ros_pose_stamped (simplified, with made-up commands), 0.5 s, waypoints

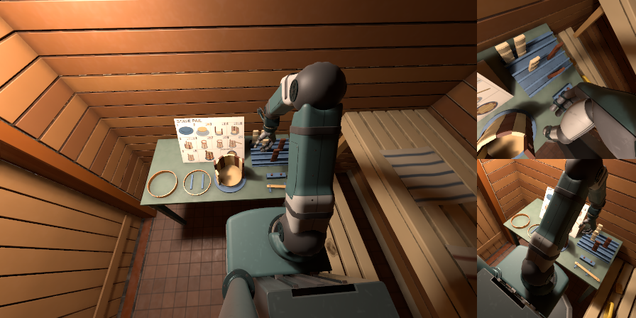R 506 23 1054, -19 60 -78, 3 -79 -61, 30, tips 15 24 124, 24 69 125, 7 69 125. Base. Head -4 58. Camera 9 168 1744, 53 -4 -85, -7 -100 0
pose: {position: {x: 0.5058, y: 0.0232, z: 1.0542}, orientation: {x: -0.942, y: -0.045, z: 0.085, w: 0.322}}
gripper: {position: 0.0296}
thumb: {thumb_x: 0.0146, thumb_y: 0.0244, thumb_z: 0.1244}
index: {index_x: 0.0242, index_y: 0.0692, index_z: 0.1251}
middle: {middle_x: 0.0067, middle_y: 0.0689, middle_z: 0.1254}
base: {forward: 0.0000, left: 0.0000, turn_left: 0.000}
head: {pan: -0.067, tilt: 1.011}

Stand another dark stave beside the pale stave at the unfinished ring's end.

pose: {position: {x: 0.5334, y: -0.0471, z: 1.0544}, orientation: {x: -0.872, y: 0.413, z: -0.033, w: 0.261}}
gripper: {position: 0.0298}
thumb: {thumb_x: 0.0148, thumb_y: 0.0249, thumb_z: 0.1245}
index: {index_x: 0.0242, index_y: 0.0693, index_z: 0.1251}
middle: {middle_x: 0.0067, middle_y: 0.0682, middle_z: 0.1253}
